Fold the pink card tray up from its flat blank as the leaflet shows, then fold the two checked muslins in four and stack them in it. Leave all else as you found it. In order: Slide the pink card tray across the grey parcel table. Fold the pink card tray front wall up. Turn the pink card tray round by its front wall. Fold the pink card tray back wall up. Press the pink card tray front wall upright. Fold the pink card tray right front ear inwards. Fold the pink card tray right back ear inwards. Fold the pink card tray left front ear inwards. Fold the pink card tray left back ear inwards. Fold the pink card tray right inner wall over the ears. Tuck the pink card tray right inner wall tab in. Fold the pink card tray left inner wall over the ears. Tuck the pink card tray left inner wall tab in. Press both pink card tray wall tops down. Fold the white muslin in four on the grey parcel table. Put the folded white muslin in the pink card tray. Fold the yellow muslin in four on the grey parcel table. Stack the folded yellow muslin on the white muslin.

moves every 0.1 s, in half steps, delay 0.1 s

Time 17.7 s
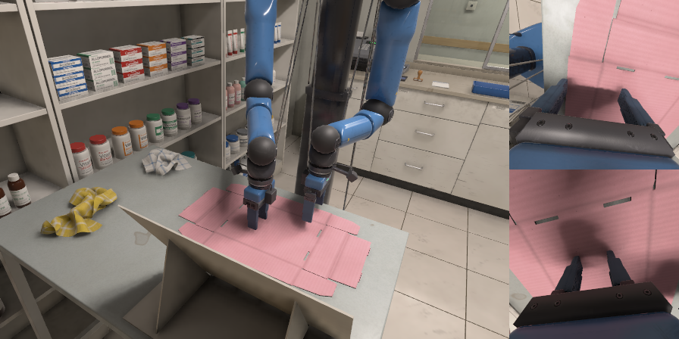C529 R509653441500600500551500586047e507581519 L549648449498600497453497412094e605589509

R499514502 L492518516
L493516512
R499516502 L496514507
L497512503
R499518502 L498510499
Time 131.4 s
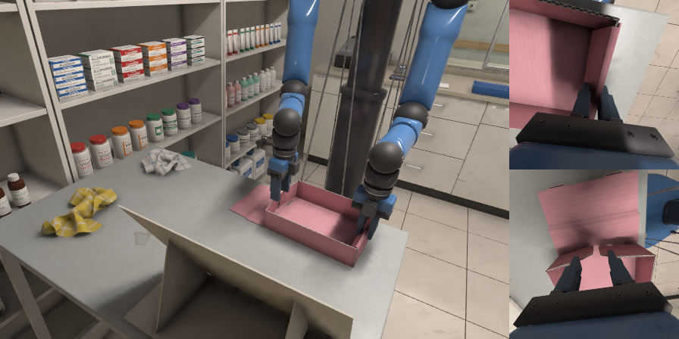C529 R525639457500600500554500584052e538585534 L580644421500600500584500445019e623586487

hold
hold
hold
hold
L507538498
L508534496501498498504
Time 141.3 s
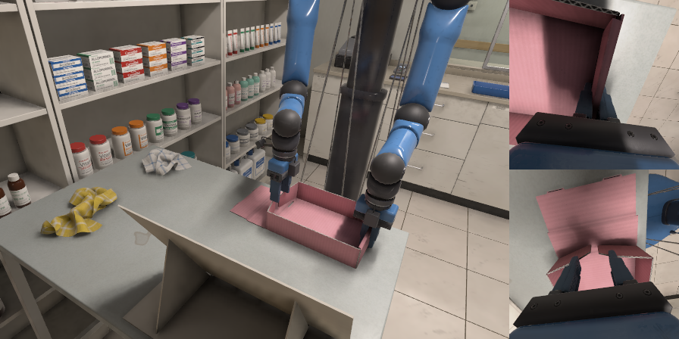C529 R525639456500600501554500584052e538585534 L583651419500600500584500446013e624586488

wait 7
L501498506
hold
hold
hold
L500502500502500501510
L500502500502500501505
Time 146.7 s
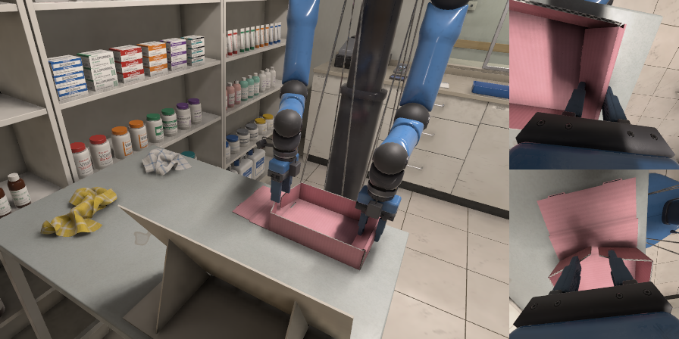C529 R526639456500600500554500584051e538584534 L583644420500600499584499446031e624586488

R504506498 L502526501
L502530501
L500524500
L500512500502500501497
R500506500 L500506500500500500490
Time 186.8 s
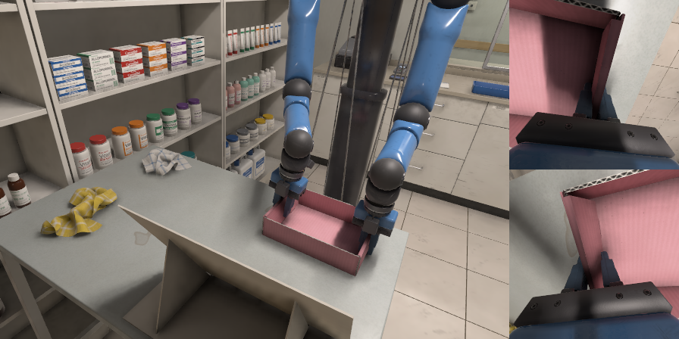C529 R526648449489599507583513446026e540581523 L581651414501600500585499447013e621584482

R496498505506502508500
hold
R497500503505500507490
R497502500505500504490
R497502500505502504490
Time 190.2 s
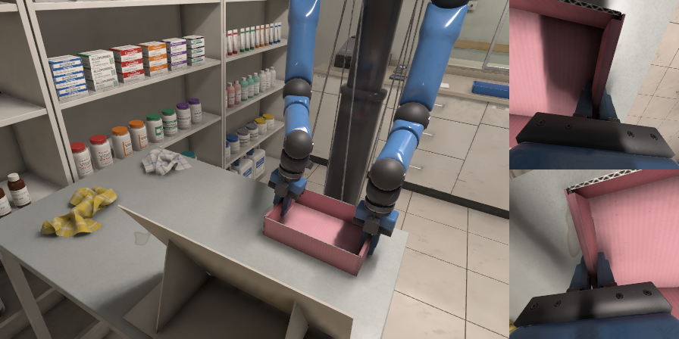C529 R526649449488599507583514446016e539581524 L581651414501600500585499447013e621584482

R500506503508502506516 L496502499500500500519
R500504503
hold
hold
R498500499505500504500
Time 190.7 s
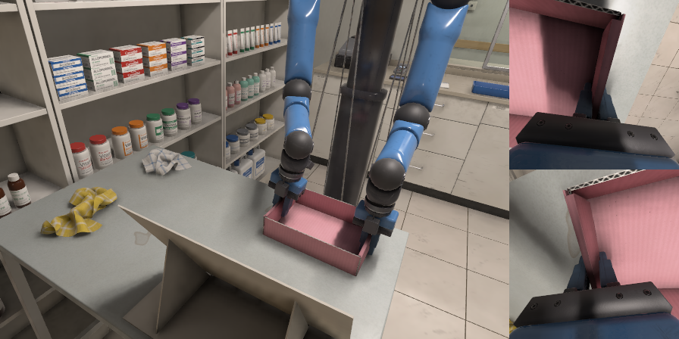C529 R526650450487599508583516446032e540581523 L581652414501600500585499447026e621584482

hold
hold
hold
R500498500 L502498501
R501490498 L501488498500500497500
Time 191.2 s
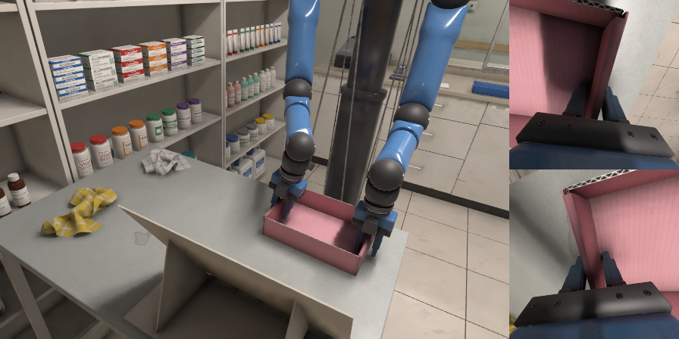C529 R525650450486598510583517447032e540580523 L580652414501600500585499447032e621584482

R503480497 L501478498498500496500
R505468497 L499464502495500493500
R507458495 L497454503495500491500
R507454495 L497448503493500489500
R507456495 L495450503492500488500
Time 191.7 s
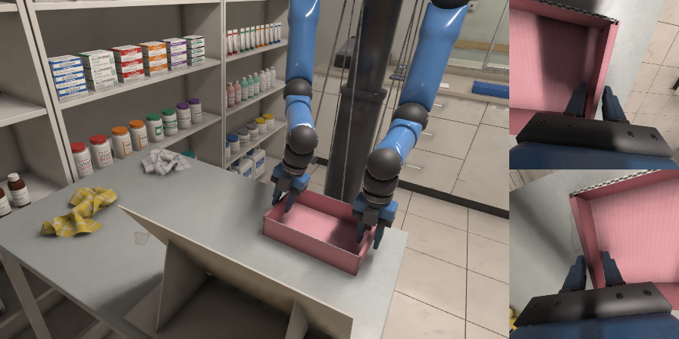C529 R527641448486598510583517447032e540580522 L580642414507600496584492447032e620584483

R505466497 L495462503493500489500
R504476498500500500477 L497472500496500492478
R504486498 L500484500498500496500
R501496498500500500468 L500496500498500499468
R500500500 L500500500500500500500
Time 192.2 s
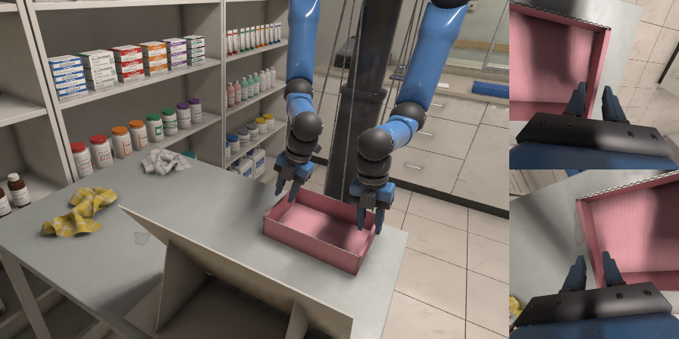C529 R528634447486598509583517447015e541580522 L580634414514599491583483447032e618584483

L500502500
R500504500
R500506500 L500504500
R500506500 L500508500
R502510501 L500510500
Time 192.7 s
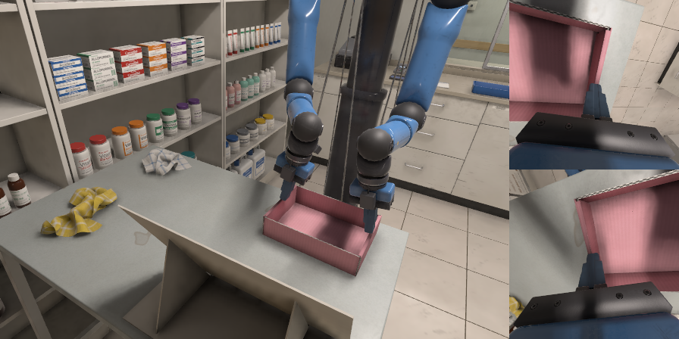C529 R528635448486598510583517446000e541580522 L579635414514599492583483447000e618584483

R502512501 L502512501
R500510500 L502510501
R500508500 L499510502
R500508500 L499508502
R500510500 L500510500
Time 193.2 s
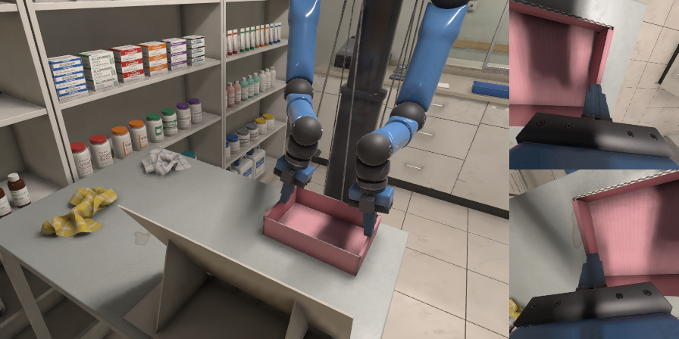C529 R528638448485598509583517446000e541580522 L579638414514599491583483447000e618584483

R500514500 L500514500
R500516500 L500518500
R500516500 L500520500
R500516500
hold
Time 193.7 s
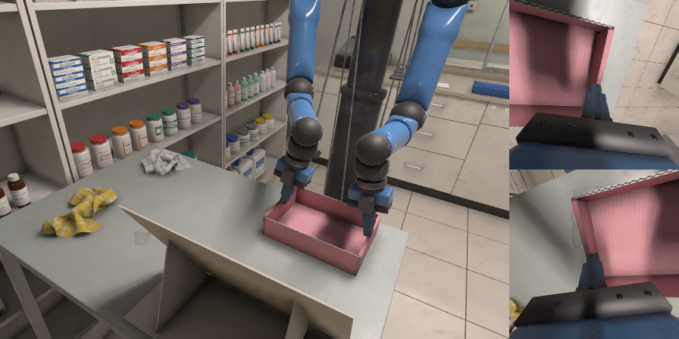C529 R528638447485598509583517446000e541579521 L579638414514599491583483448000e618584483

hold
hold
hold
R499510502 L500514500
R499498502e499484504 L500502500e503484503
R499478502e500466503 L500482500e503466503
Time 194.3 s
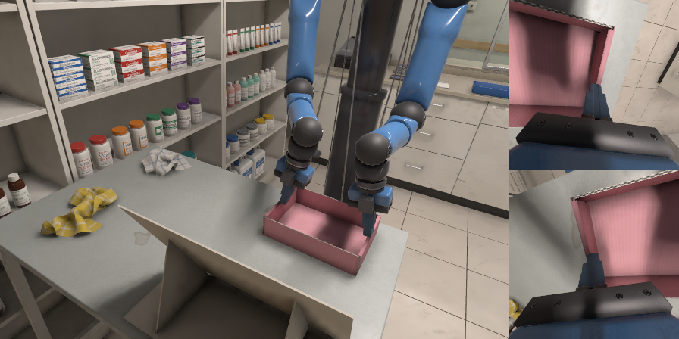C529 R528638448485598509583518446000e541578521 L579638414515599491583483448000e618583483

R500460500e500458503 L500462500e502458501
R502450501e500458500 L502450501e502458501
R502454504e500458500 L502454504e500458500
R502468501e500458500 L500468503e500458500
R500486500e500474500 L500486500e500474500
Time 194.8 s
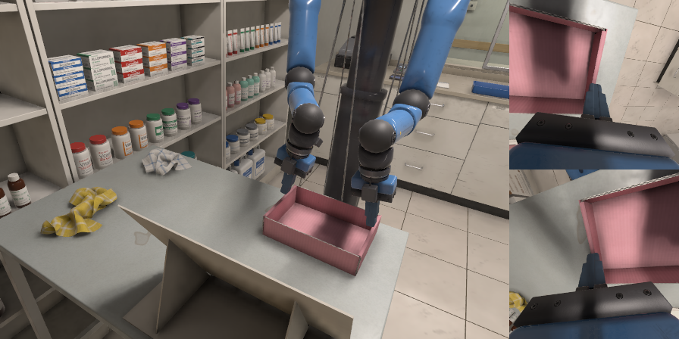C529 R528627448486599509583517446000e541567522 L580627415514599492583483447000e619571484

hold
R498502499
hold
hold
R493496518500500500510 L494496516500500500510
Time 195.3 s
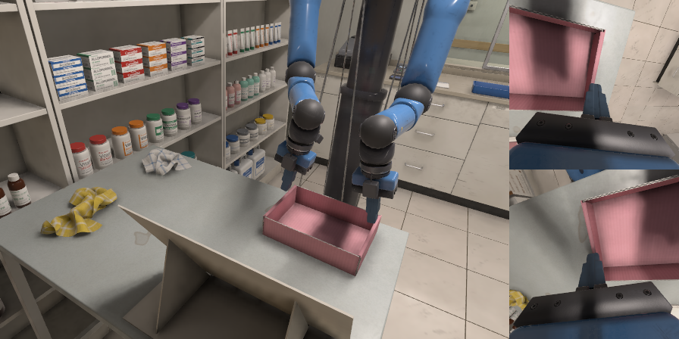C529 R528627448486598510583517446000e541566522 L579627414514599492583483447000e619570484

R483492536498500499500 L484494531500500503500
R474490554498500496500 L475492549502500504500
R468488567497498495509 L469490563503498505515
R464488574497498495500 L466490566503498505500
R464486574497498495506 L468490567503498505506
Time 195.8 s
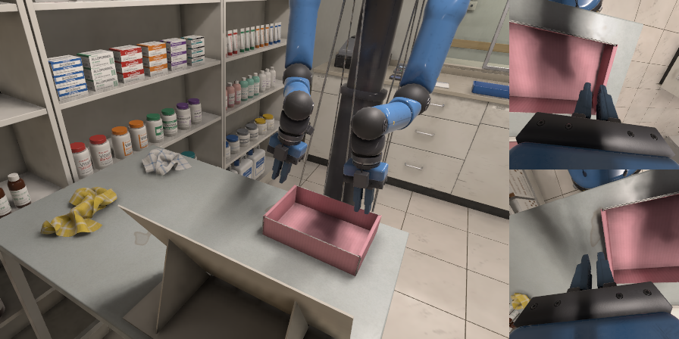C529 R521624460489599507584513447015e539572537 L573625426511599493584487448015e620572490

R466486573497498495500 L468490567503498505500
R464488571498498496506 L468492564503500505506
R464488571498498496500 L468492564503500505500
R464488571497498495506 L468490564505498507506
R463488573497498495500 L466490566505498507500
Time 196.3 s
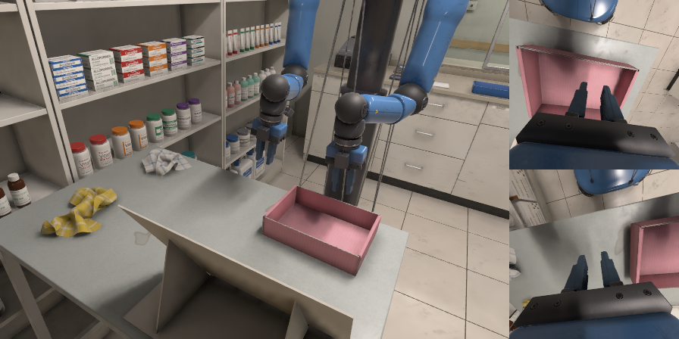C529 R511620481494600504585507448032e540575555 L564622444506600496585493448033e623573497

R466486573498500496506 L468490567503500505506
R466486573498500496500 L466490566503500505500
R465488570498498496503 L469490563503498505503
R472490555498498496500 L476492550505498504500
R481492539 L483496536503500503500
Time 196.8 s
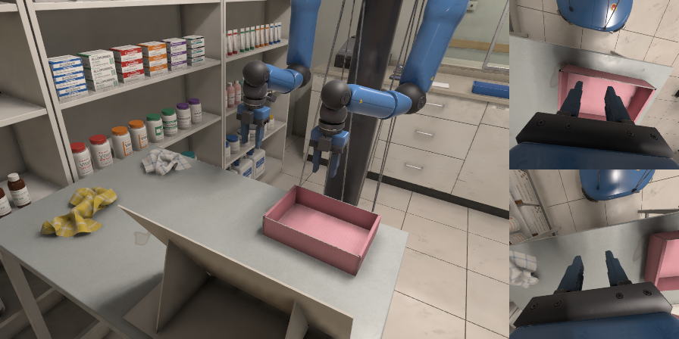C529 R501617501499600500586501449042e546575566 L555619462501600499586498449042e624574501

R489496519 L489498517
R498500506 L496498505502500501500
R500500500500500500500
L501500498
hold
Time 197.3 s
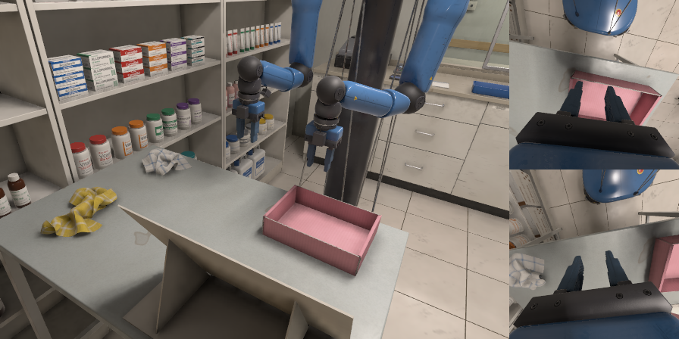C529 R499616504500600500586500449042e547575566 L553619465500600500586500449042e623574501

hold
hold
L502500501
R502498501
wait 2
R500500500
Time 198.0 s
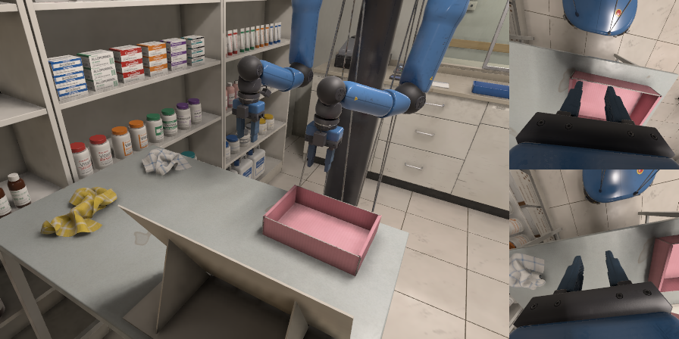C529 R499616505500600500586500449042e547575567 L553619466500600500586500449042e624574501

B501498500
B502490500
B504480500
L494500501 B507469500
B510460500
B511452500
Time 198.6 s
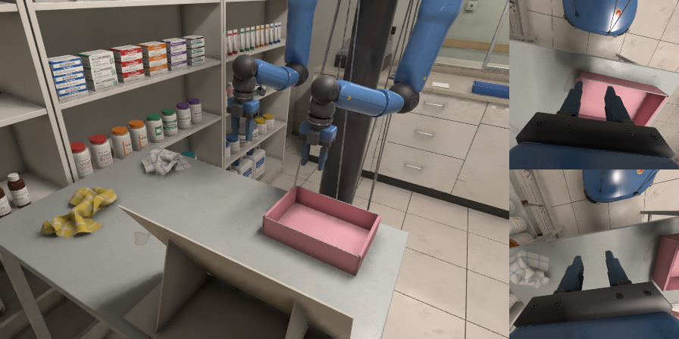C529 R488615508499600500586501449042e534575570 L542619469499600500586501449042e611574505

B512447500
B513443500
B513442501
B513441501
B513443500
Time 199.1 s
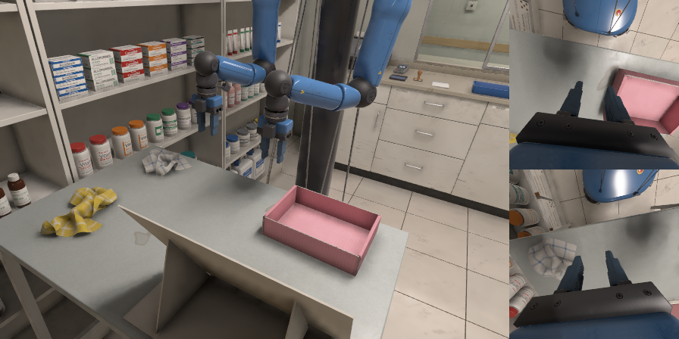C529 R459616517500600500586500449042e503575580 L513619478500600500586500450042e580574515

B513446500
B511451500
B510457500
B508466500
B505476500
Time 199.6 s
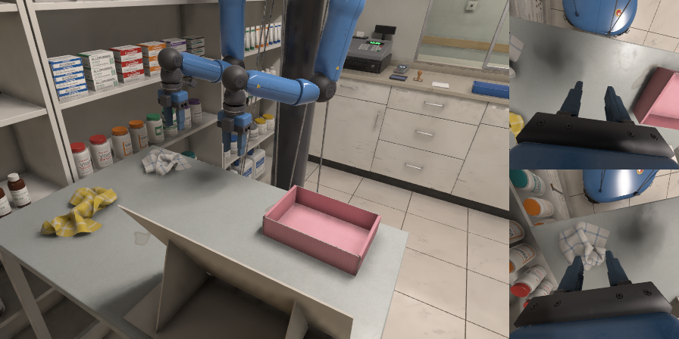C529 R431616525500600500586500449042e477575588 L485619486500600500586500450042e554574523

B503486500
hold
hold
hold
hold
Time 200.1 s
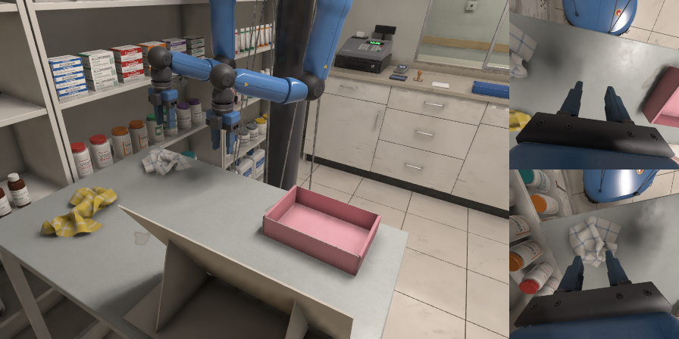C529 R427616527500600500586500449042e474575589 L481619488500600500586500450042e551574524

hold
hold
R507516498500494500500 B500500500
R522534492500488500496
R534552487500482500500
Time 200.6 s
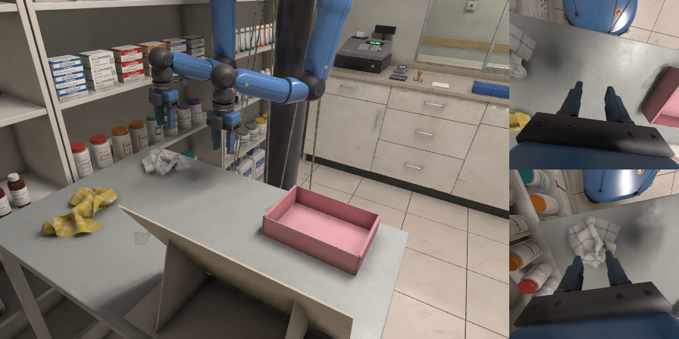C529 R429620526500600500589500453042e474575590 L480619488500600500586500450042e551574524

R541566485500478500494
R544572485500474500500
R541570485498474499500
R533568488498480499500
R525564492498486499500
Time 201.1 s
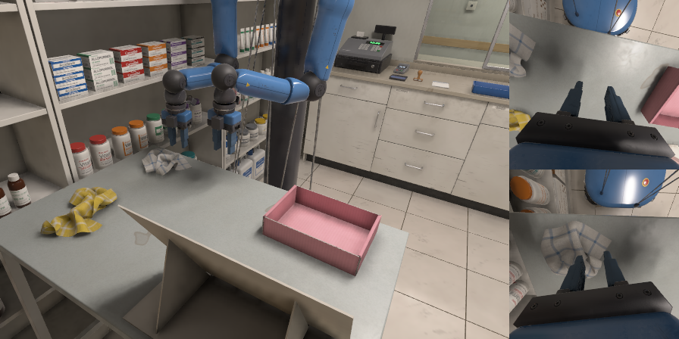C529 R439637522500600500596500473036e475574593 L481619488500600500586500450042e551574524

R514558496
R504552498500498500497
R500540500500500500497
R500528500
R500514500
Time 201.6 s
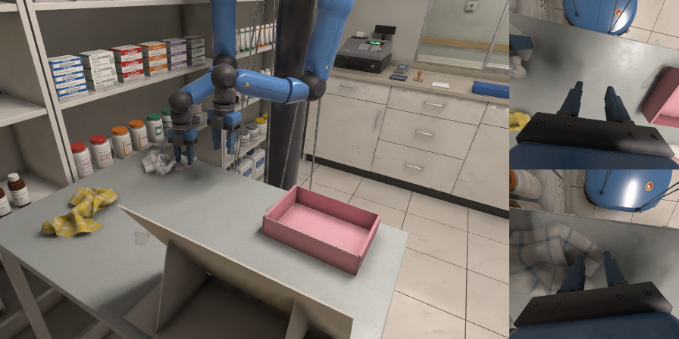C529 R442652521500600500597500477036e474575592 L481619488500600500586500450042e551574524

R500504500
hold
hold
hold
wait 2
R500502500
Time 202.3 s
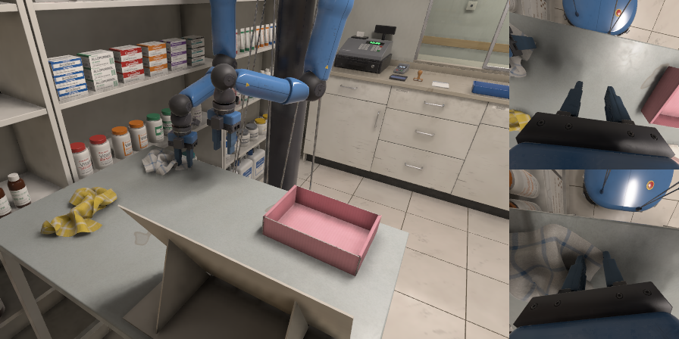C529 R442653521500600500597500477033e474575592 L481619488500600500586500450042e551574524

R500504500
R500504500
R500504500500500500496
R500506500
R502506501500500500495
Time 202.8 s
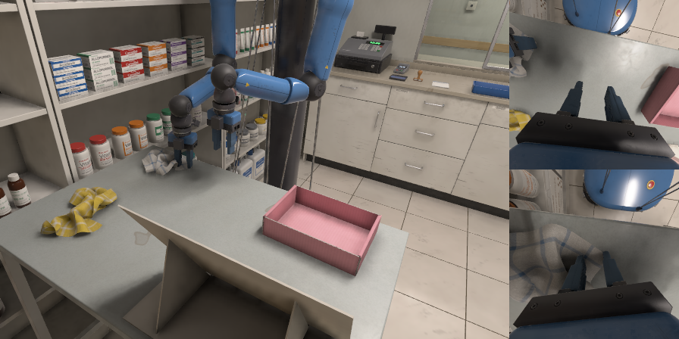C529 R441654521500600500597500477029e474575591 L481619488500600500586500450042e551574524

hold
R500506503500500500495
hold
hold
hold
R500506503500500500494
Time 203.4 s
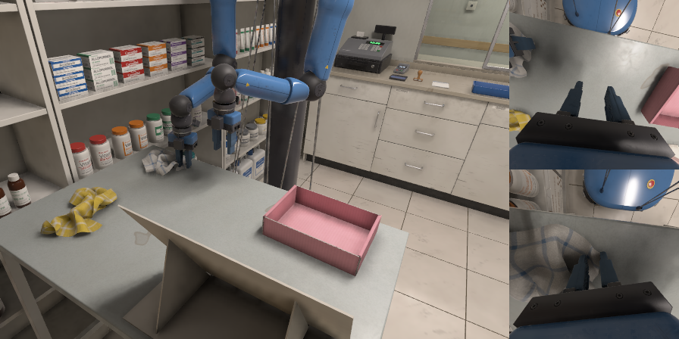C529 R442654521500600500597500477023e474575591 L481619488500600500586500450042e551574524

hold
hold
R500504503
R500504503500500500495
hold
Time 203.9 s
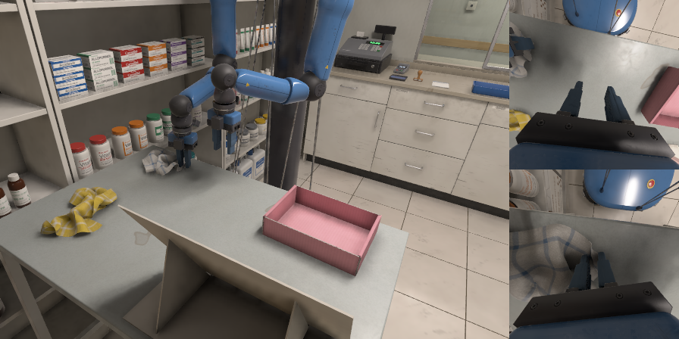C529 R441654521500600499597500477013e474575592 L481619488500600500586500450042e551574524

R499506502
hold
R502506501503500500494
R502506501503500500494
R499506502500500500495
hold
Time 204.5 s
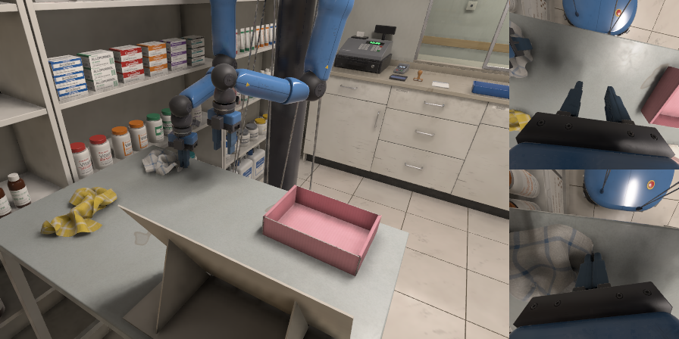C529 R442654521500600500597500477002e474575591 L481619488500600500586500450042e551574524

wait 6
R500504503
hold
hold
R500494503500496500500 L503496497497504503500
R500480503500490500500 L507492495496510507503
R500462500500484500500 L512488492494514511500
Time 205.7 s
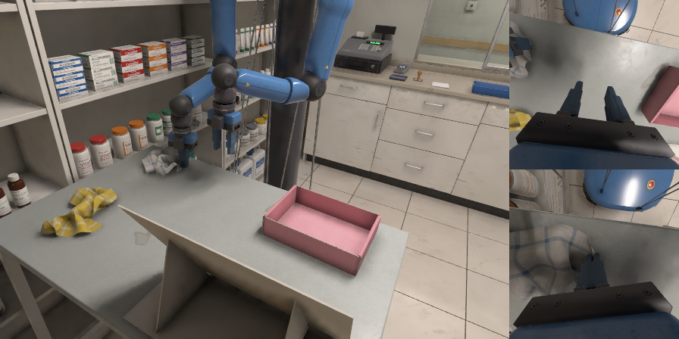C529 R441653522500600500598500479002e474575592 L481618487498600499585501448042e553574524

R501450498500482500500 L515484489491518514500
R500446500500480500500 L515482489490520515500
R500448500502480501500 L515482489491520514504
R499450494500478503500 L515482489491522514500
R499452489499476504500 L513482487492522516500
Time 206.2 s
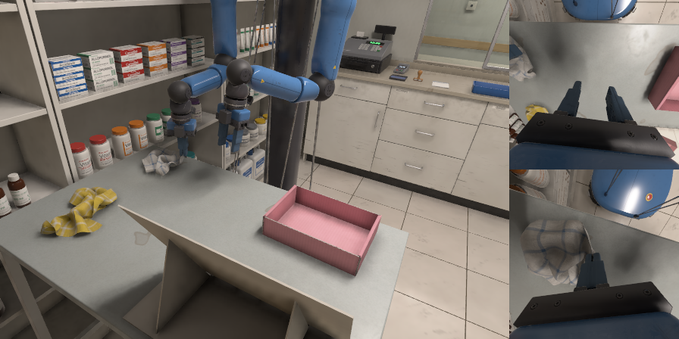C529 R441639521499600500600501497002e475574594 L485614484484598493574507433047e562575529

R497454485499474504500 L515484489492520516500
R497454479498474506500 L515484489490520515500
R498454477498472509500 L515482489490520515500
R498454477498472509500 L513482490491520514503
R496454476496472507500 L513482490491520514500
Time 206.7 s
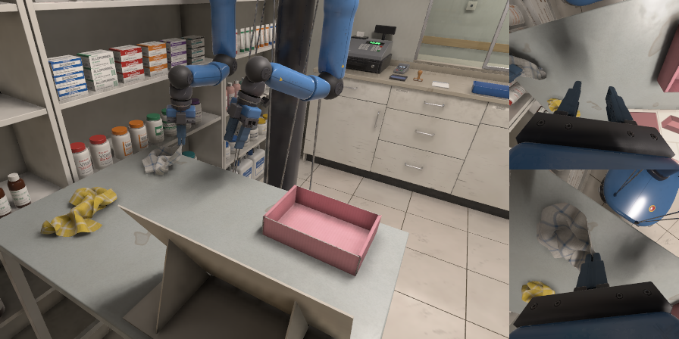C529 R441626516494600497597507523002e473575592 L489609481468594489557510419047e570575535

R496454476496472507500 L515482489490520515504
R497456479498472509500 L515482489492520516500
R498456477498472509500 L513480490493520515506
R498454477496472507500 L513480490491520514500
R496454476496472507500 L516482490490520515500
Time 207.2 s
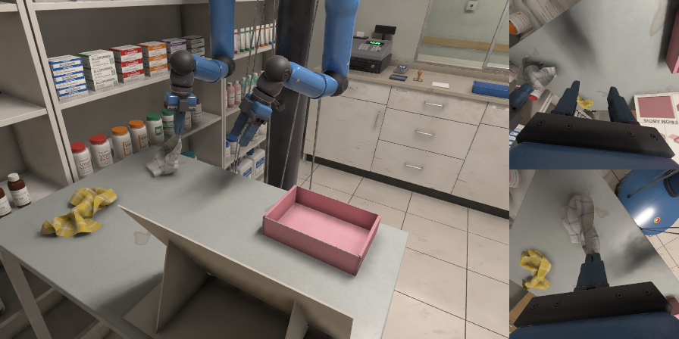C529 R440613510487599491586515548002e471575588 L493603478453587489538510408053e574574541

R498454475495474509500 L515482492490520515500
R499452473494476511500 L515480492490520515500
R500450466490478512500 L515480492493520515500
R500448456484482516500 L515482492493520515503
R500446453482484516500 L513482490490520515500
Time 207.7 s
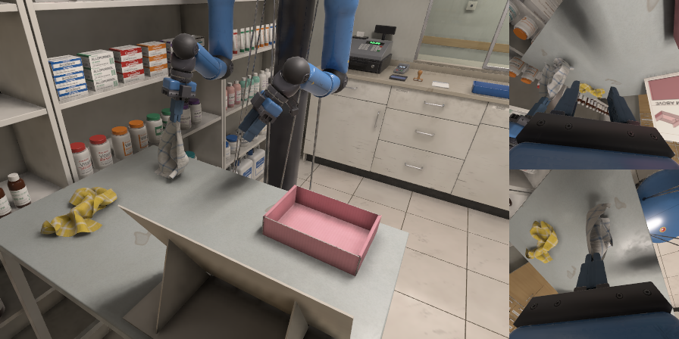C529 R440599501481596481571527565002e470575583 L497598476438579493518506402053e573573546

R501444454480484515500 L515482492491520514500
R501444454480484515500 L512484495494516511500
R501444454480484517500 L508488496495510509500
R503444456480484517500 L504494498
R503444456482484516500 L501500498499502502500
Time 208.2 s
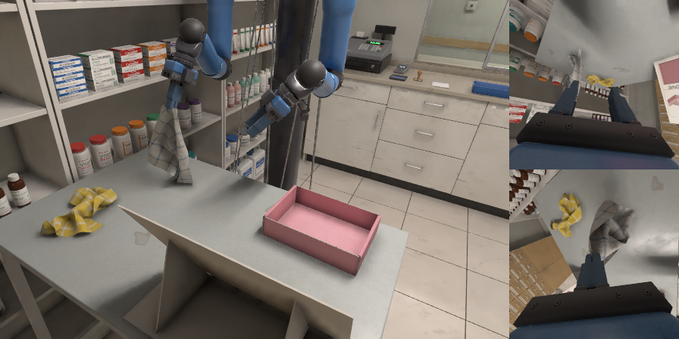C529 R440584488471587460554550568002e469575578 L501594474430571497504500400056e570573547

R501444454482484516500
R501444454480486515500
R503436456480490515500
R503428459480494515500
R502422460480496512500
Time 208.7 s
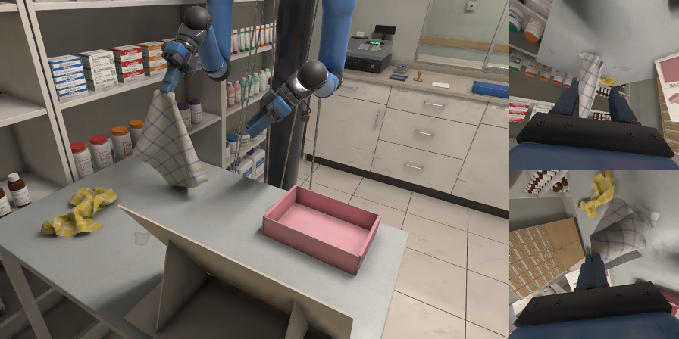C529 R441567476465573441537568563002e469574571 L500594474429571498503500400056e570573547

R502422463480498512500
R502420463480500512500
R502420463481500510500
R502434470485500508500
R501456480489500507500
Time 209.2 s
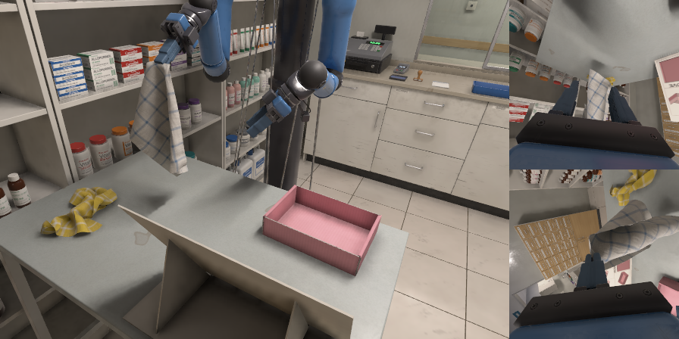C529 R442545465459557429529582549002e469571559 L501594474429571498503500400056e570573547

R501476490493500505500
hold
hold
hold
hold
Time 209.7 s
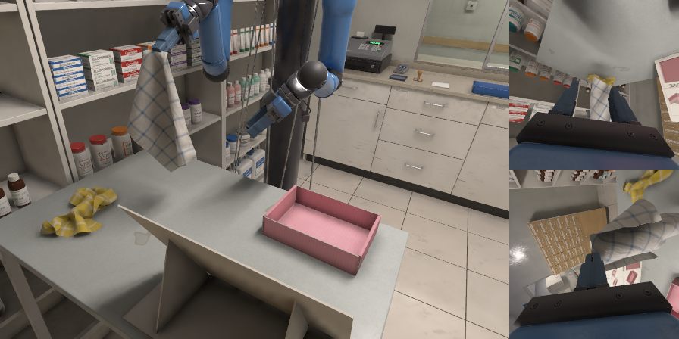C529 R442541463458553427527585546002e469571557 L501594474429571498503500400056e570573547

hold
hold
hold
hold
hold
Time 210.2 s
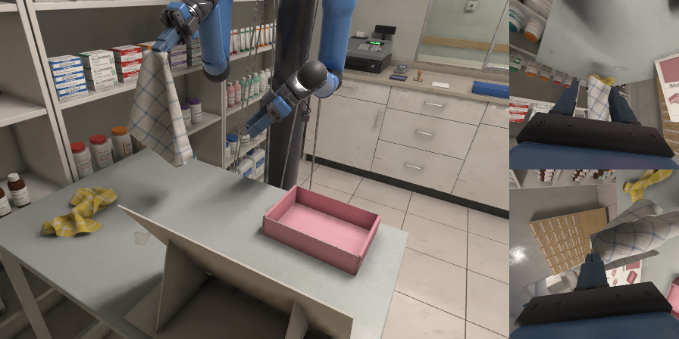C529 R442541463458553427527585546002e469571557 L501594474429571498503500400056e570573547

hold
hold
hold
hold
hold
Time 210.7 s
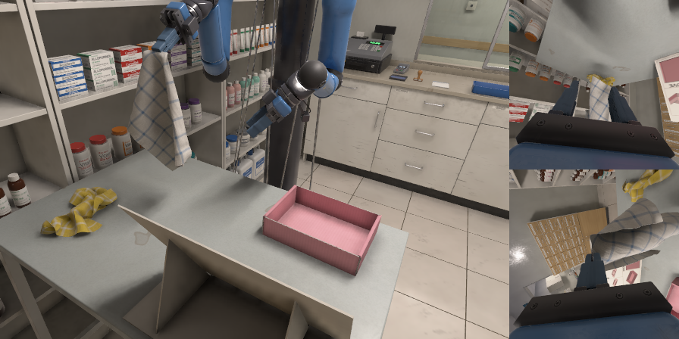C529 R442541463458553427527585546002e469571557 L501594474429571498503500400056e570573547

hold
hold
hold
hold
hold
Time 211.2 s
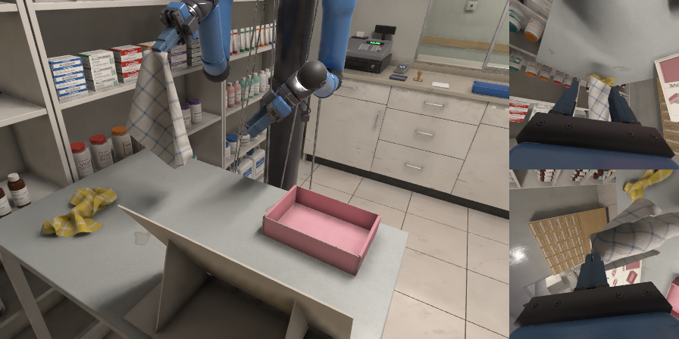C529 R442541463458553427527585546002e469571557 L501594474429571498503500400056e570573547

hold
hold
hold
hold
hold
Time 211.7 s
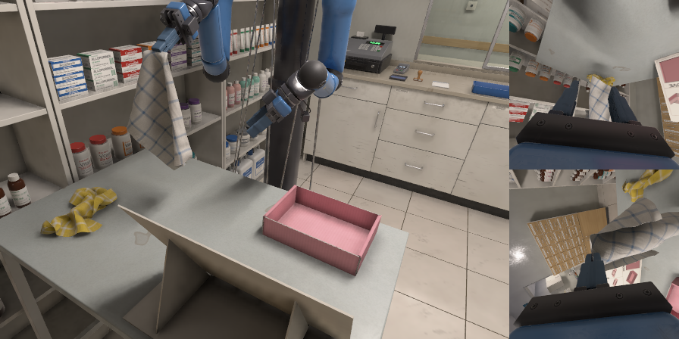C529 R442541463458553427527585546002e469571557 L501594474429571498503500400056e570573547

hold
hold
hold
hold
hold
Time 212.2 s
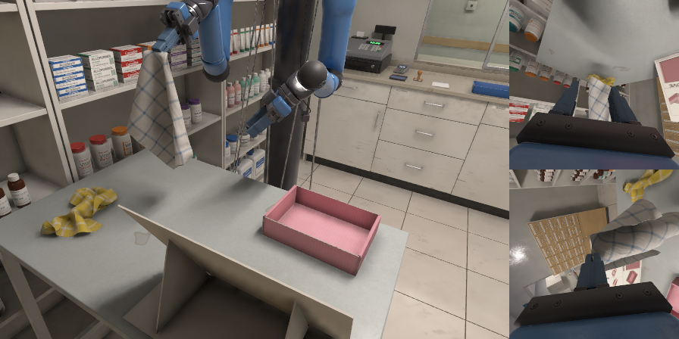C529 R442541463458553427527585546002e469571557 L501594474429571498503500400056e570573547

hold
hold
hold
hold
hold
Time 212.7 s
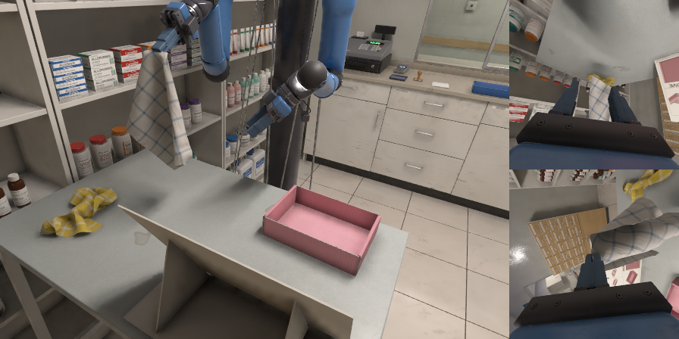C529 R442541463458553427527585546002e469571557 L501594474429571498503500400056e570573547

hold
hold
hold
hold
hold
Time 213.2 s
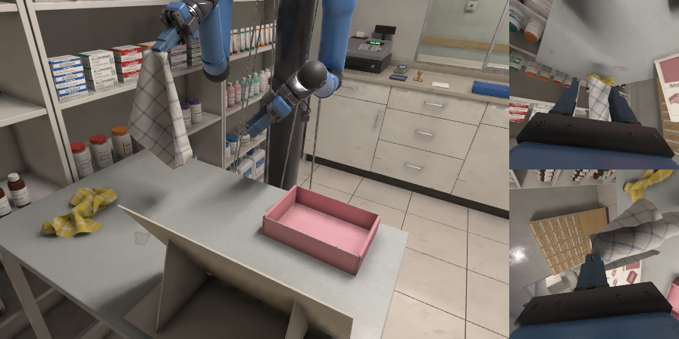C529 R442541463458553427527585546002e469571557 L501594474429571498503500400056e570573547

hold
hold
hold
hold
hold
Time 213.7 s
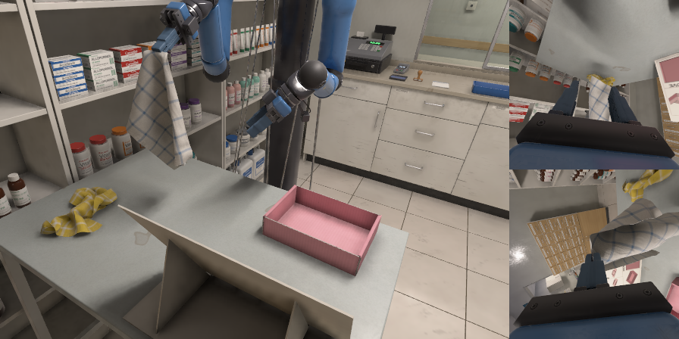C529 R442541463458553427527585546002e469571557 L501594474429571498503500400056e570573547

hold
hold
hold
L491500498497494503500
L482502493496486507496
